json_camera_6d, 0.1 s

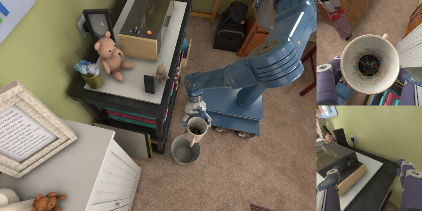R 28 -786 954, -82 57 10, -47 -76 46, 126, tips 0 -75 146, 12 74 147, -12 74 147. L 178 106 831, 12 88 46, -98 17 -7, 82, tips 0 51 146, 12 -48 146, -12 -48 146. Camera 1628, -2 -44 -90
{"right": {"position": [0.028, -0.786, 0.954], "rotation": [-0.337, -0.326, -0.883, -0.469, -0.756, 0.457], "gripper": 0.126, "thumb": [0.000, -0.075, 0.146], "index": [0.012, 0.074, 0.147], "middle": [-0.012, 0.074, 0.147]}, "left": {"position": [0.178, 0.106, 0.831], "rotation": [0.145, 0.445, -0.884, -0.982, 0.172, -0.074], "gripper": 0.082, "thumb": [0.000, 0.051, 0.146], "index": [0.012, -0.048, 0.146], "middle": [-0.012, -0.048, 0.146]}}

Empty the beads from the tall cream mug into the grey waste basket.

{"right": {"position": [0.027, -0.788, 0.954], "rotation": [-0.336, -0.326, -0.884, -0.474, -0.753, 0.457], "gripper": 0.126, "thumb": [0.000, -0.075, 0.146], "index": [0.012, 0.074, 0.147], "middle": [-0.012, 0.074, 0.147]}, "left": {"position": [0.180, 0.117, 0.862], "rotation": [0.015, 0.468, -0.884, -1.000, 0.021, -0.006], "gripper": 0.067, "thumb": [0.000, 0.017, 0.141], "index": [0.012, -0.021, 0.144], "middle": [-0.012, -0.020, 0.143]}}
